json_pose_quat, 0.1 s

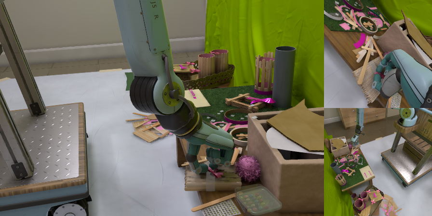R 641 -485 15, 1 0 -100, 97 26 1, 0, tips 18 36 107, 19 55 108, 7 44 64, -10 42 57, -22 41 52. Camera 429 -1150 458, 16 91 -39, 98 -20 -5
{"arm": {"position": [0.641, -0.485, 0.015], "rotation": [0.004, 0.610, 0.793, 0.006], "gripper": 0.000, "thumb": [0.018, 0.036, 0.107], "index": [0.019, 0.055, 0.108], "middle": [0.007, 0.044, 0.064], "ring": [-0.010, 0.042, 0.057], "little": [-0.022, 0.041, 0.052]}}

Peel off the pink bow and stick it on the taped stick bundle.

{"arm": {"gripper": 0.003, "thumb": [0.018, 0.034, 0.107], "index": [0.019, 0.058, 0.108], "middle": [0.007, 0.045, 0.064], "ring": [-0.011, 0.043, 0.057], "little": [-0.021, 0.041, 0.052]}}
